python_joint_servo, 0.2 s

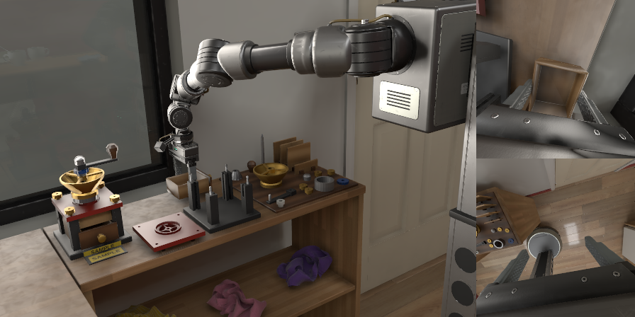R joints 130 40 -114 119 -78 28 165, 455 -282 368, 0 0 -100, 0 -100 0, 110. L joints 85 35 -124 50 -58 19 23, 614 468 54, 0 0 -100, 100 2 0, 83. Torso joints 798. Base. Camera -781 1090 674, 81 -47 -35, -52 -85 -5
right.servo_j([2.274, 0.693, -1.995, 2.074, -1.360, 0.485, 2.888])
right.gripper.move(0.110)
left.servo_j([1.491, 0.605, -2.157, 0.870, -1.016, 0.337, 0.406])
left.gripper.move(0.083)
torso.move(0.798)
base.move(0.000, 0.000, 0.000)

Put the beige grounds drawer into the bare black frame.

right.servo_j([2.275, 0.695, -1.995, 2.077, -1.360, 0.485, 2.890])
left.servo_j([1.594, 0.658, -2.137, 0.991, -1.100, 0.308, 0.408])
left.gripper.move(0.074)
